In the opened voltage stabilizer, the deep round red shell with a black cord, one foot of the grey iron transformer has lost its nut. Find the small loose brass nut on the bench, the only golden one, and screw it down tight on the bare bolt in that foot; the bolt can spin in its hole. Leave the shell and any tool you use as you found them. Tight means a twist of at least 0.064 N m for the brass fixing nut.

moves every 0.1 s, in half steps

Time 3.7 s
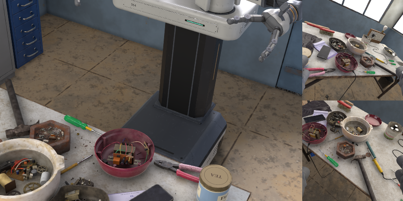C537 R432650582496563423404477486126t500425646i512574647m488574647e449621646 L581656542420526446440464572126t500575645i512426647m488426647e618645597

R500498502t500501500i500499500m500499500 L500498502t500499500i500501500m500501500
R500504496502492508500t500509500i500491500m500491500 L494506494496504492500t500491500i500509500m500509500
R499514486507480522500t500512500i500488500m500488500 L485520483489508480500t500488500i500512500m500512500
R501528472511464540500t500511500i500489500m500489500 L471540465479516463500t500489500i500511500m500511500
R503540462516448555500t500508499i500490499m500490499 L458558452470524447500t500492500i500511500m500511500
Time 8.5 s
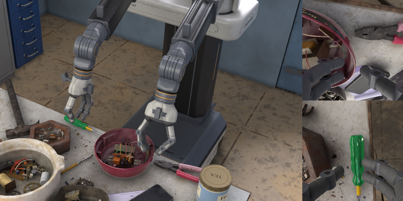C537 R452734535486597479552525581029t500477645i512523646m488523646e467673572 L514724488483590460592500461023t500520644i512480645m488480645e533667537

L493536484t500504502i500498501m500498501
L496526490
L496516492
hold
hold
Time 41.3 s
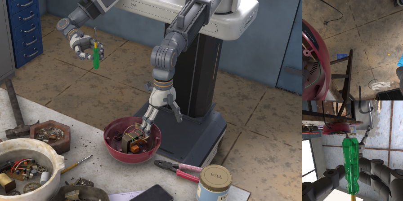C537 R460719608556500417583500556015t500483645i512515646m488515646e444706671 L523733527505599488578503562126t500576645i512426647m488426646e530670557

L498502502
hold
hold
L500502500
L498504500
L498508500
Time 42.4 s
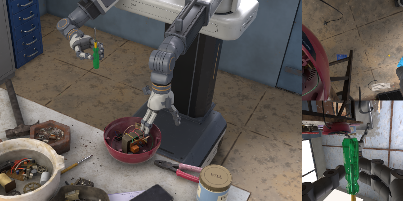C537 R460719608556500417583500556015t500483645i512515646m488515646e444706671 L522736527505599488578503562126t500576645i512426647m488426646e529673557

hold
L502502502
Li500501499
hold
hold
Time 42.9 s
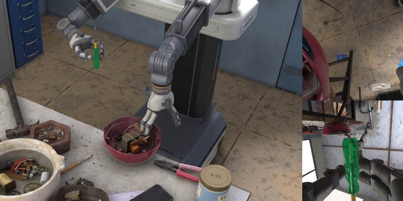C537 R460719608556500417583500556015t500483645i512515646m488515646e444706671 L522737527505599488578503562126t500576645i512426646m488426646e529674557

hold
hold
L502500500
Li500500501
hold
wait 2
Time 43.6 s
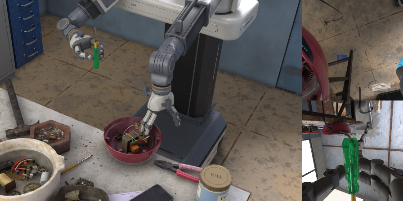C537 R460719608556500417583500556015t500483645i512515646m488515646e444706671 L522737527505599488578503562126t500576645i512425646m488426646e529674557

L502494502
L502490502
L502486500
L502482500502500502500
L506470498508500504500i500501500
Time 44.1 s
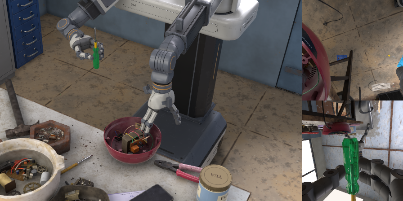C537 R460719608556500417583500556015t500483645i512515646m488515646e444706671 L522735527505599489578503562126t500576645i512426647m488426646e529673557

L510462498516498505500
L510462498518498505500
L508470500516500503500i500499500
hold
L502492500504500502500
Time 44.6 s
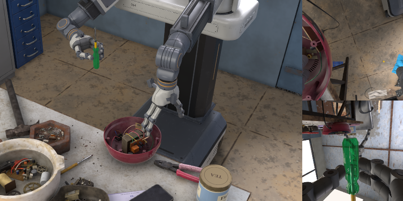C537 R460719608556500417583500556015t500483645i512515646m488515646e444706671 L524728527502600501578498563126t500576645i512426647m488426646e532666550

hold
L500498502500500500500
L500498502
hold
L500504502
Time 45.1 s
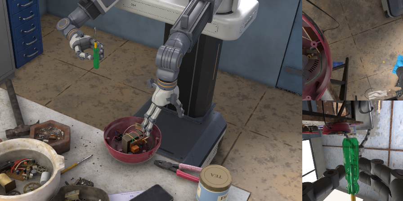C537 R460719608556500417583500556015t500483645i512515646m488515646e444706671 L524728527501600501578498563126t500576645i512426647m488426646e532666550

L496516502
L492526502
L492528500
L494522498
L498512494
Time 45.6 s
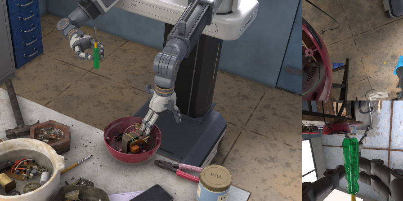C537 R460719608556500417583500556015t500483645i512515646m488515646e444706671 L522734526501600501578498563126t500576645i512426647m488426646e531671549

L506504496
L518500503
Ri500484494m500485495 L517500513i500501500
L501498520
L487498515
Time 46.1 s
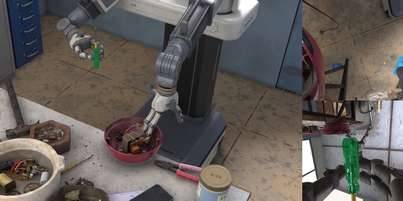C537 R460719608556500417583500556016t500483645i512515646m488515646e444706671 L524735528501600501578498563126t500576645i512426646m488427647e532672551

L480496499
L485498487
L497498482m500497499
L512498490
L522498501
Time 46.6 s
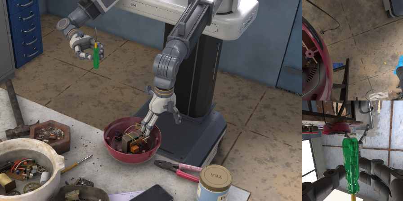C537 R460719608556500417583500556016t500483645i512515646m488516646e444706671 L523735526501600501578498562126t500576645i512425646m488426646e531672549

L517498513
L503498520i500502501
L487498515
R500498502 L480498501
L486498489
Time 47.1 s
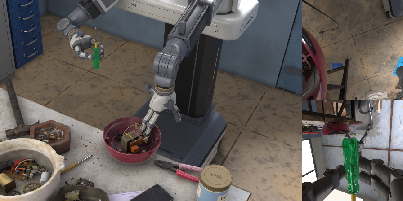C537 R460719608556500417583500556016t500483645i512515646m488516646e444706671 L522735528501600501578498563126t500576645i512426647m488428647e531672551

L497498482
L512498490
L520496501m500499500
L517498513
L501498520
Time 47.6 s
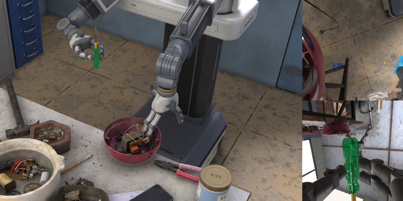C537 R460719608556500417583500556016t500483645i512515646m488516646e444706671 L524735527501600501578498562126t500576645i512426647m488425646e532672550

L487498515m500501500
L480496501
L487498486
L499498482
L514498489m500497499
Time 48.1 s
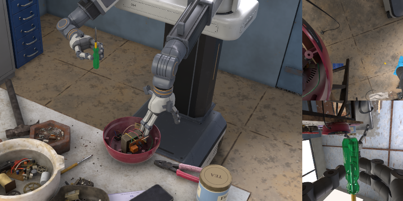C537 R460719608556500417583500556016t500483645i512515646m488516646e444706671 L522735526501600501578498562126t500576645i512426647m488427647e530672549

L522498501
L519498513m500499500
L503498520
L487498515
L480498501
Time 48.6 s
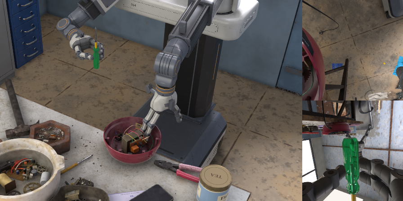C537 R460719608556500417583500556016t500483645i512515646m488516646e444706671 L523735528501600501578498563126t500576645i512426647m488427647e531672551

L486498489
L499498482
L512498490
L522498501
L517498513
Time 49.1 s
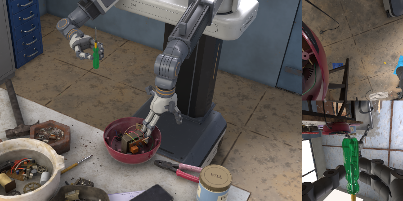C537 R460719608556500417583500556016t500483645i512515646m488516646e444706671 L524735527501600501578498562126t500576645i512426646m488426647e531672549

L503498520
Rt500523489m500484493 L487496515
L480496501
L485498487
L499498482
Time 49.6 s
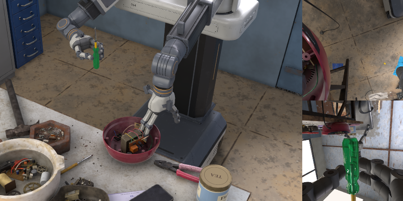C537 R460719608556500417583500556015t500483645i512515646m488515646e444706671 L521735527501600501578498563126t500576645i512426647m488427647e530672550

L514498489
L522498501
L517498513
L503498520
L487498515
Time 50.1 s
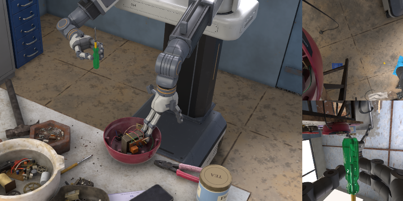C537 R460719608556500417583500556015t500483645i512515646m488515646e444706671 L524735528501600501578498563126t500576645i512426646m488426647e532672551

L480498501
L486498489
L499498482
L512496488
L522496501
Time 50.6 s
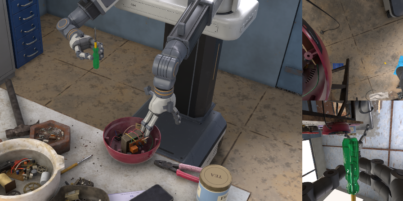C537 R460719608556500417583500556015t500483645i512515646m488515646e444706671 L522735526501600501578498562126t500576645i512426647m488426647e530672549

L519498513
L503498520
L487498515
L480496501
L488498488
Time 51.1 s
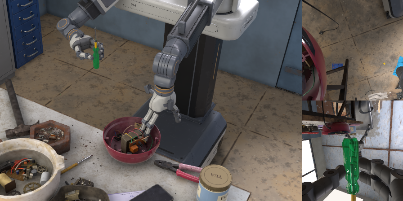C537 R460719608556500417583500556015t500483645i512515646m488515646e444706671 L522735528501600501578498563126t500576645i512426647m488428647e531672551

L497498482
L512498490
L522498501
L519498513
L503498520
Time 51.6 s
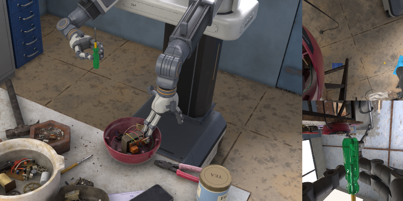C537 R460719608556500417583500556015t500483645i512515646m488515646e444706671 L524735527501600501578498562126t500576645i512426647m488426647e532672550

L487498515
L480498501
L486496491
L498494492
L510480496
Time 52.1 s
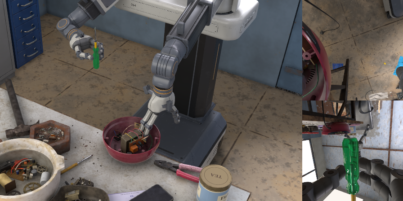C537 R460719608556500417583500556015t500483645i512515646m488515646e444706671 L522735527501600501578498563126t500576645i512426647m488426647e530672550

L518460499
L516456499
L508472502
hold
hold
hold
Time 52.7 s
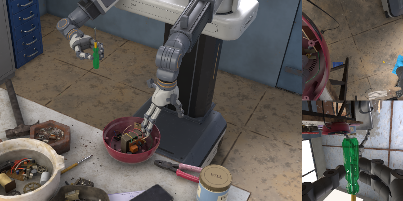C537 R460719608556500417583500556015t500483645i512515646m488515646e444706671 L524729527501600501578498563126t500576645i512426647m488426647e532667550

L490520502502500498500
L482538501504500494500
L484534495
L496512492502500498500
L510500500
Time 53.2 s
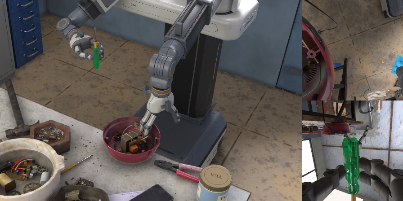C537 R460719608556500417583500556015t500483645i512515646m488515646e444706671 L521734526504600503578495562126t500576645i512425646m488426647e528672548

L516498509
L507498516
L493498514
L482498505
L484498497
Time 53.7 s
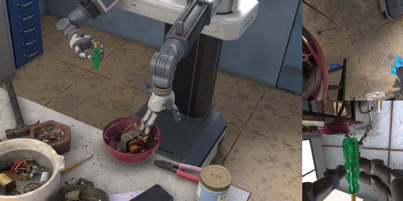C537 R460719608556500417583500556015t500483645i512515646m488515646e444706671 L522734528504600503578495563126t500576645i512426647m488427647e528672550

L494498488
L506498488
L516498495
L520498507
L509498516
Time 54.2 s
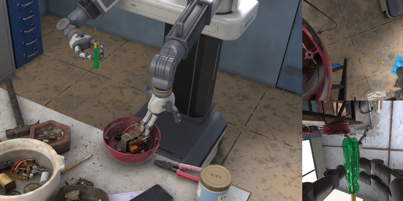C537 R460719608556500417583500556015t500483645i512515646m488515646e444706671 L522734527504600503578495562126t500576645i512424646m488426647e529672548

L493498514
Ri500483493m500484494 L482498505
L484498497
L494498488
L506498488
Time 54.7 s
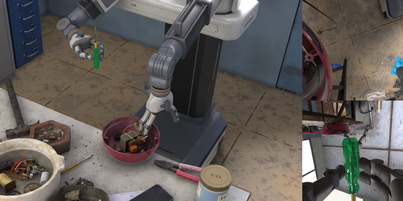C537 R460719608556500417583500556015t500483645i512515646m488515646e444706671 L520735527504600503578495563126t500576645i512426647m488427647e528672548

L516496495
L520496507
L509498516
L493498514
L482498505
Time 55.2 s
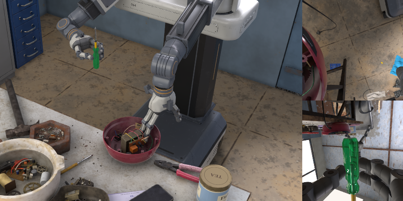C537 R460719608556500417583500556015t500483645i512515646m488515646e444706671 L522735528504600503578495563126t500576645i512426647m488426647e529672550

L484498497
L494498488
L506498488
L516498495m500498499
L520498507
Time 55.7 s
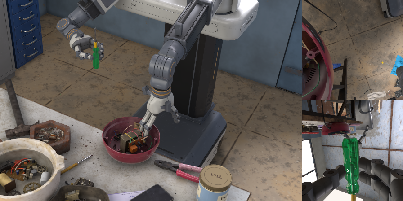C537 R460719608556500417583500556015t500483645i512515646m488515646e444706671 L521735526504600503578495562126t500576645i512425646m488426647e528672548

L509498516
L493498514
L482498505
L484498497
L494498488m500499500
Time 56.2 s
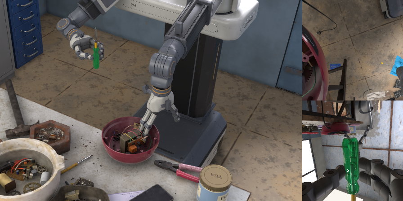C537 R460719608556500417583500556015t500483645i512515646m488515646e444706671 L521735528504600503578495563126t500576645i512426647m488427647e528672549

L506498488
L516496495
L518496507
L507498514
L491498514
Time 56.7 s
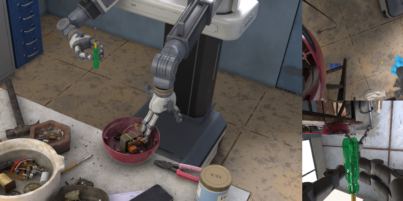C537 R460719608556500417583500556015t500483645i512515646m488515646e444706671 L523735527504600503578495562126t500576645i512426647m488426647e530672549

L484498507
L486498497
L496498488
L506498488
L516498497m500497498
